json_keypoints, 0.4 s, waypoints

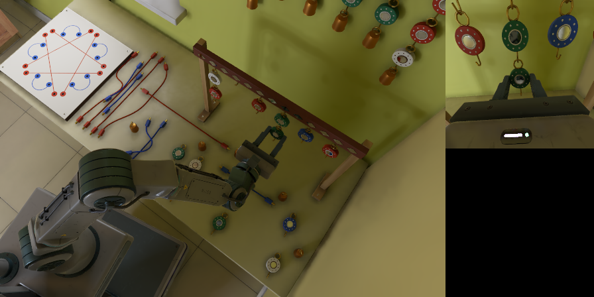R 598 -409 225, 98 -17 -10, -17 -98 0, 41. Base. Camera 188 -454 1131, 32 17 -93, 45 -90 -1
{"arm": {"points": [480.4, -388.2, 236.2, 603.3, -379.2, 224.7, 592.8, -438.8, 224.8]}, "base": [0.0, 0.0, 0.000]}

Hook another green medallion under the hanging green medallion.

{"arm": {"points": [480.8, -388.8, 226.7, 605.6, -371.4, 222.1, 592.2, -447.7, 222.3]}}
